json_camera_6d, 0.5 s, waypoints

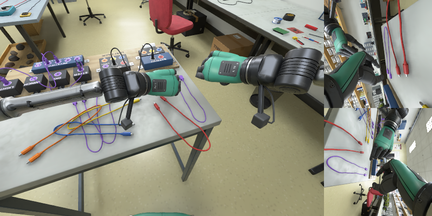R 141 -97 456, 3 -13 99, -98 -20 0, 12, tips 15 27 124, 15 66 126, 6 43 74, -10 40 66, -21 39 59. L 24 -78 500, 16 -27 95, -99 -10 13, 13, tips 15 -27 125, 15 -67 126, 6 -43 74, -10 -41 66, -22 -39 60. Base. Head 0 40. Camera 401, 0 -64 -77
{"right": {"position": [0.141, -0.097, 0.456], "rotation": [-0.203, 0.970, 0.134, -0.979, -0.205, -0.002], "gripper": 0.012, "thumb": [0.015, 0.027, 0.124], "index": [0.015, 0.066, 0.126], "middle": [0.006, 0.043, 0.074], "ring": [-0.010, 0.040, 0.066], "little": [-0.021, 0.039, 0.059]}, "left": {"position": [0.024, -0.078, 0.500], "rotation": [-0.061, 0.956, 0.287, -0.986, -0.103, 0.135], "gripper": 0.013, "thumb": [0.015, -0.027, 0.125], "index": [0.015, -0.067, 0.126], "middle": [0.006, -0.043, 0.074], "ring": [-0.010, -0.041, 0.066], "little": [-0.022, -0.039, 0.060]}, "base": [0.000, 0.000, 0.000], "head": [0.000, 0.697]}

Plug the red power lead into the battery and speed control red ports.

{"right": {"position": [0.156, -0.070, 0.511], "rotation": [-0.031, 0.960, 0.278, -0.998, -0.015, -0.062], "gripper": 0.012, "thumb": [0.015, 0.028, 0.124], "index": [0.015, 0.066, 0.126], "middle": [0.006, 0.044, 0.074], "ring": [-0.010, 0.040, 0.066], "little": [-0.021, 0.039, 0.060]}, "left": {"position": [0.027, -0.058, 0.523], "rotation": [-0.067, 0.956, 0.287, -0.984, -0.110, 0.137], "gripper": 0.013, "thumb": [0.015, -0.027, 0.125], "index": [0.015, -0.067, 0.125], "middle": [0.006, -0.043, 0.074], "ring": [-0.010, -0.041, 0.066], "little": [-0.022, -0.039, 0.060]}, "base": [0.000, 0.000, 0.000], "head": [0.003, 0.695]}
